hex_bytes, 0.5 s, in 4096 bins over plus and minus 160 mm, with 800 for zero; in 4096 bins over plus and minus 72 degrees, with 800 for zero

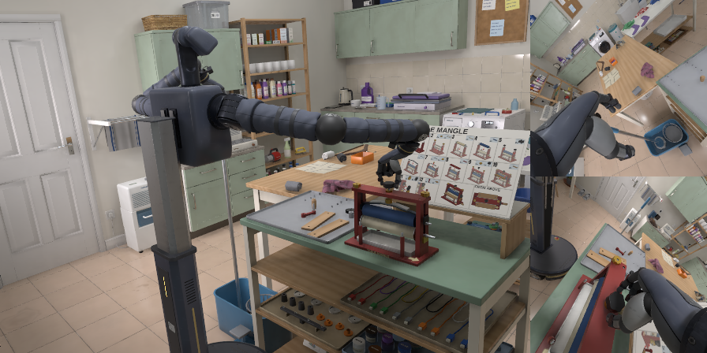R 399 453 1448, 0 100 1, -58 -1 81, 28, tips 15 17 124, 16 77 126, 6 44 74, -10 40 66, -22 39 59. L -242 189 2082, -1 100 1, -74 0 -67, 75, tips 15 -2 125, 24 -92 125, 6 -92 126, -10 -40 66, -21 -40 59. Base. Camera 701, -2 26 97, 100 8 0

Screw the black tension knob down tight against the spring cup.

7FE8097FC7FB801797B54800800800800800800800800800800800800800800800800800800800800800370800800800800800800800800800800800800800800800800800800
